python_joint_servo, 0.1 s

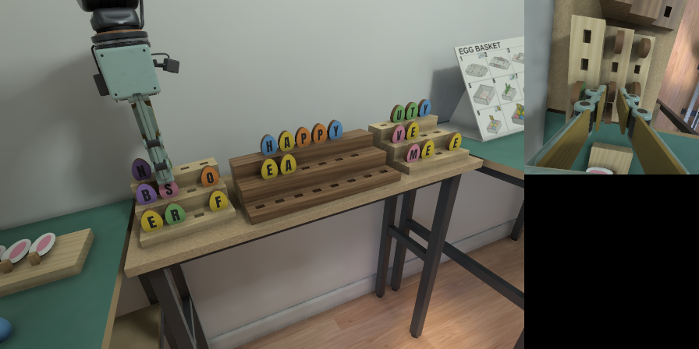R joints -18 54 74 0 52 105, 932 298 924, 0 0 -100, -100 -6 0, 21. Torso joints 143. Base. Camera 370 234 1144, 86 -24 -44, -32 -94 -11
arm.servo_j([-0.320, 0.944, 1.288, -0.002, 0.914, 1.828])
arm.gripper.move(0.021)
torso.move(0.143)
base.move(0.000, 0.000, 0.000)

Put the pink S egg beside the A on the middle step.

arm.servo_j([-0.320, 0.952, 1.298, -0.003, 0.890, 1.828])
